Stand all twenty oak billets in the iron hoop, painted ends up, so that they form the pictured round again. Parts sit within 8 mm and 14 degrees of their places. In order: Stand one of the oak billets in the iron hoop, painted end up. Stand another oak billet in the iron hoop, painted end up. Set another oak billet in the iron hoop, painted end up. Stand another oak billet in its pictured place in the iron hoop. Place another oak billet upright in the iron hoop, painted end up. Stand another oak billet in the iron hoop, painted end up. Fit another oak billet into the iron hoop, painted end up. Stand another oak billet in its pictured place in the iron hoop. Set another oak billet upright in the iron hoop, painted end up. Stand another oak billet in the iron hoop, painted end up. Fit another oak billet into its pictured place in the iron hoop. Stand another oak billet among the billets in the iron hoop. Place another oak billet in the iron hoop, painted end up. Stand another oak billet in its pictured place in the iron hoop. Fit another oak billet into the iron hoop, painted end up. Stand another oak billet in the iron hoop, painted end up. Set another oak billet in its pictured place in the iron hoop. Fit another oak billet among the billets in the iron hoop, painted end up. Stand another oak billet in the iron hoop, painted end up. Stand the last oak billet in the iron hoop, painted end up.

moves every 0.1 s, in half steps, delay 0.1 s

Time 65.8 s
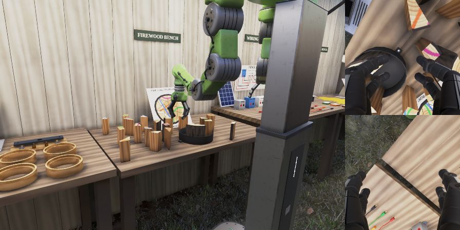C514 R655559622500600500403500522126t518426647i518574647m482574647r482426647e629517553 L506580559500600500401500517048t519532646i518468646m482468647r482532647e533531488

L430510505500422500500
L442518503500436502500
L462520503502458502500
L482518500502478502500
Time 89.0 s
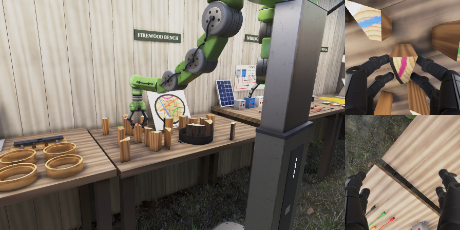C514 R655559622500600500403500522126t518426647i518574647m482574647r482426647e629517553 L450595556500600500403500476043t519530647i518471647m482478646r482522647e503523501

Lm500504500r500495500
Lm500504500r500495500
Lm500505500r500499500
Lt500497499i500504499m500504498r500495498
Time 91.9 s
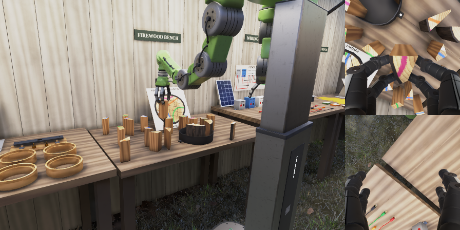C514 R655559622500600500403500522126t518426647i518574647m482574647r482426647e629517553 L490561573499600499465499406038t519527646i518473646m482484646r482516646e521523507

Re500502502 L578498529502446498500e530498514
L578498529500446500500e532494516
L576498529500446500500e530498518
L576498529502444498500e528500519
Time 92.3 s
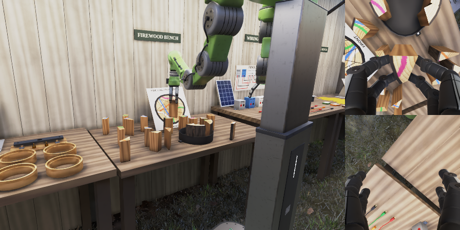C514 R655559622500600500403500522126t518426647i518574647m482574647r482426647e629518553 L507561580499600499505499400038t519527646i518473646m482484646r482516646e528523510

L574496529502446498500
L567498524500454500500
L555502519502462500500
L534508512502474500500
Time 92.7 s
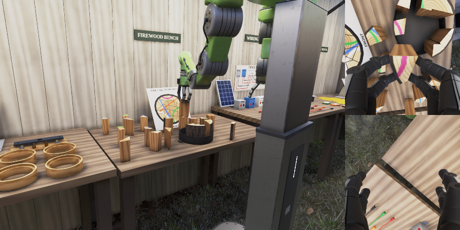C514 R655559622500600500403500522126t518426647i518574647m482574647r482426647e629518553 L522562587500600500540500408038t519527646i518473646m482484646r482516646e534523514

L514512502502486500500
L506506497t500486496i500521493m500518493r500481492
hold
hold
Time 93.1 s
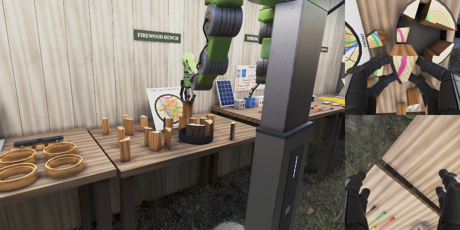C514 R655559622500600500403500522126t518426647i518574647m482574647r482426647e629518553 L524564587500600500546500411038t519527646i518473646m482484646r482516646e535524514

hold
L498502496500498496500
L496508497499496494500
L496512497500496496500
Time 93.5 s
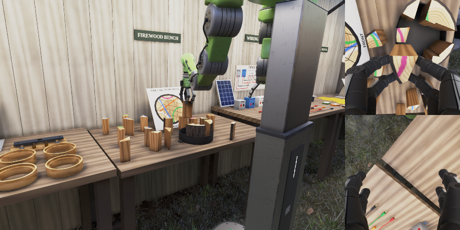C514 R655559622500600500403500522126t518426647i518574647m482574647r482426647e629518553 L524565587502600500547499412038t519527646i518473646m482484646r482516646e534524514

L498518496
L500526496
L501532496
L501540496
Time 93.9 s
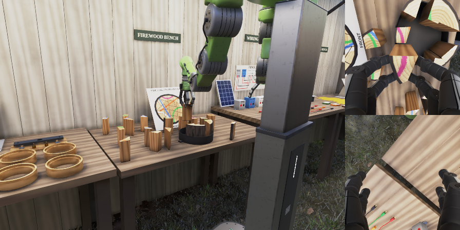C514 R655559622500600500403500522126t518426647i518574647m482574647r482426647e629518553 L523571587503600499548498412038t519527646i518473646m482484646r482516646e534526513

L500548496
L500550496
L500548498
L500548500
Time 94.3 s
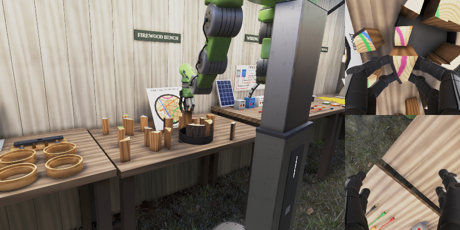C514 R655559622500600500403500522126t518426647i518574647m482574647r482426647e629518553 L523582587503600499548498412037t519527646i518473646m482484646r482516646e535529512

L500548500502502500500
L502544500
L502536500502502500500
L500524498
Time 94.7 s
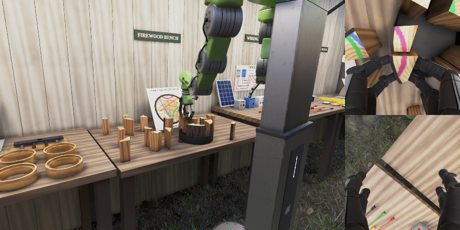C514 R655559622500600500403500522126t518426647i518574647m482574647r482426647e629518553 L524592588503600500547498412037t519527646i518473646m482484646r482516646e535530512

L500514496t500490497i500516495m500513495r500486495
L500506498t500496499i500506499m500505499r500495499
Lt500501500i500499500m500499500r500501500
L500500496t500501500r500501500
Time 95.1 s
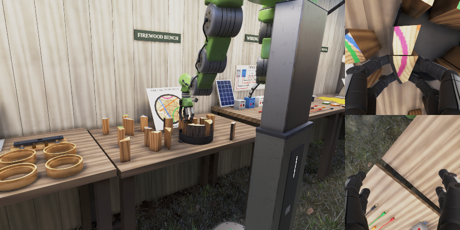C514 R655559622500600500403500522126t518426647i518574647m482574647r482426647e629518553 L523594588503600500546499411040t519528646i518472646m482483646r482517647e535530512

Lt500502500i500498500m500498500r500501500
Lt500502500i500498500m500498500r500502500
Lt500502500i500497500m500497500
Li500499500
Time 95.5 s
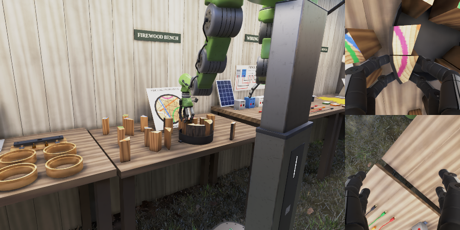C514 R655559622500600500403500522126t518426647i518574647m482574647r482426647e629518553 L523594588503600500546499411044t519530646i518470646m482481646r482519647e535530511

Lt500502500i500499500m500498500r500502500
Lt500503500i500498500m500490500r500510500
Lt500502500i500499500m500489500r500512500
Lt500500501
hold
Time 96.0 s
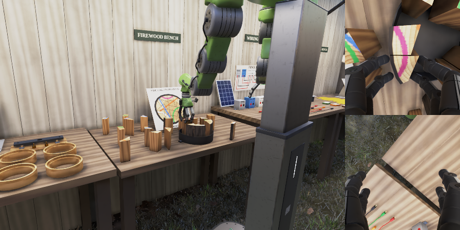C514 R655559622500600500403500522126t518426647i518574647m482574647r482426647e629518553 L523594588503600500546499411049t519533646i518468646m482471646r482528647e535530511

Li500500501
Lt500499500
hold
Lm500500501
L500496498
L500482498
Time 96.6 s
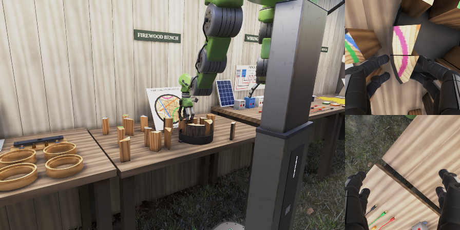C514 R655559622500600500403500522126t518426647i518574647m482574647r482426647e629518553 L523594588503600500546499411047t519532647i518468647m482468647r482532647e535530511

L500462496
L497440494500502502500
L491430493500504502500t500496500i500503500m500503500r500497500
L474452483498514500500t500497499i500504499m500505499r500496499
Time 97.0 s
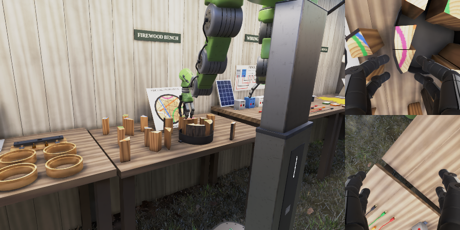C514 R655559622500600500403500522126t518426647i518574647m482574647r482426647e629518553 L523583587502600501545500411046t519531647i518469647m482469647r482531647e534530511

L450480472498526500500t500492498i500512497m500512497r500488497
L424496459500536500500t500498500i500502500m500502500r500498500
L407498449500544500500t500494499i500508499m500508499r500492499
L400498444498548500500t500502501i500496501m500496501r500504501
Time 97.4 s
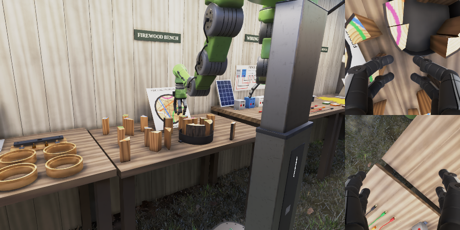C514 R655559622500600500403500522126t518426647i518574647m482574647r482426647e629518553 L507580580502600500521500402034t519526646i518476646m482476646r482525646e529531507

L400498444498550500500r500503501
L400500444500550502500
L401498446500548502500
L401498446500548502500
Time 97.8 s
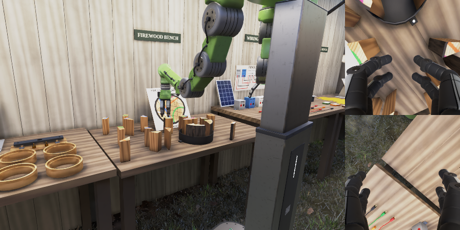C514 R655559622500600500403500522126t518426647i518574647m482574647r482426647e629518553 L485580568502600499484500401038t519527647i518473646m482473646r482527647e520531501

L401498446500550502500
L398500444500550502500
L396498444500550502500
L398498444500550502500
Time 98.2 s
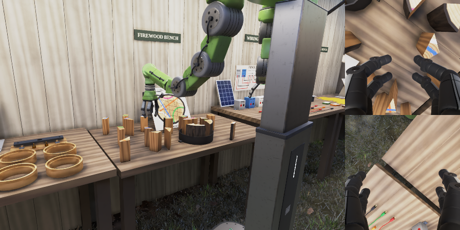C514 R655559622500600500403500522126t518426647i518574647m482574647r482426647e629518553 L462580556501600500448500414039t519527647i518473646m482473646r482527647e511529498

L400498444500550502500
L400498444500550502500
L403500446500550502500
L415508452500546502500
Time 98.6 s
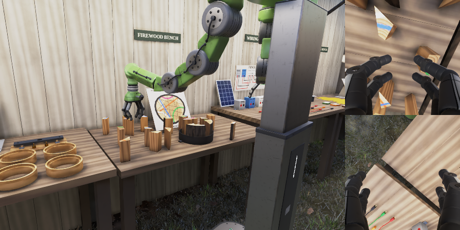C514 R655559622500600500403500522126t518426647i518574647m482574647r482426647e629518553 L440580544501600500420500440039t519527647i518473646m482473646r482527647e499524495

L431518460500538502500
L454522471500524502500
L478518485500512502500
L493510495
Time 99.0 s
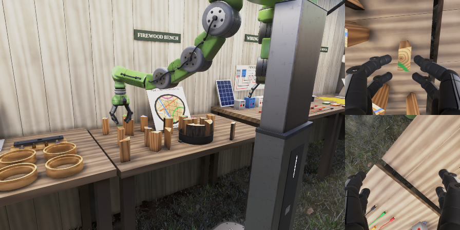C514 R655559622500600500403500522126t518426647i518574647m482574647r482426647e629518553 L429585538500600500410500457039t519527647i518473646m482473646r482527647e493520494

hold
hold
hold
hold
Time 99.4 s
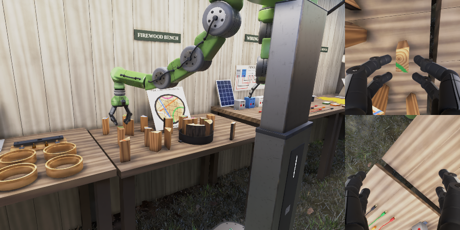C514 R655559622500600500403500522126t518426647i518574647m482574647r482426647e629518553 L429585538500600500409499458039t519527647i518472646m482473646r482527647e493520494

hold
L502510498
L502522498
L501528496
L500530496
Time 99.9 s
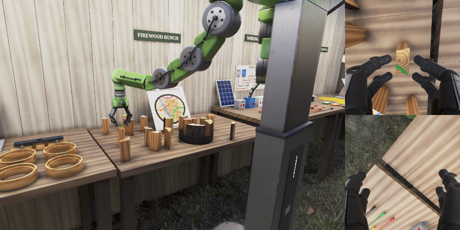C514 R655559622500600500403500522126t518426647i518574647m482574647r482426647e629518553 L429589538500600499409500458039t519527647i518472646m482473646r482527647e493521494

L500528498502500500500
L500524498t500497500i500502500m500502500r500497500
L502514498t500495500i500504500m500504500r500495500
Lt500495500r500495500
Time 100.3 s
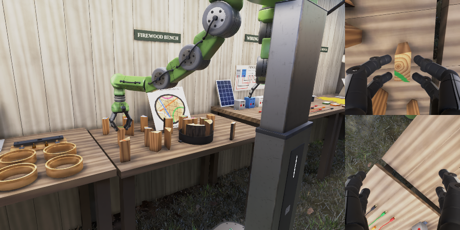C514 R655559622500600500403500522126t518426647i518574647m482574647r482426647e629518553 L429595538500600500409500458037t519526647i518473646m482473646r482526647e492520494

Lt500495500i500504500m500504500r500495500
Lt500495500i500504500m500504500r500495500
Lt500495500i500504500m500504500r500495500
Lt499500500i500504500m500499500r500500499
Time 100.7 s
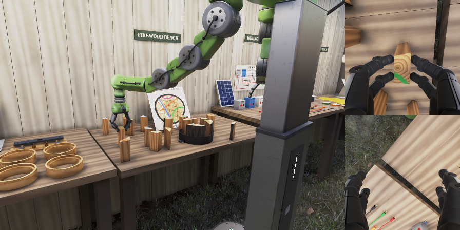C514 R655559622500600500403500522126t518426647i518574647m482574647r482426647e629518553 L429595538500600500409500458027t519520647i518477646m482477647r482521647e492521494

Lt500495498i500507498m500508498r500492497
Lt500489496i500515495m500516495r500484494
Lt500484493i500520492m500523491r500477491
Lt500485494i500520492
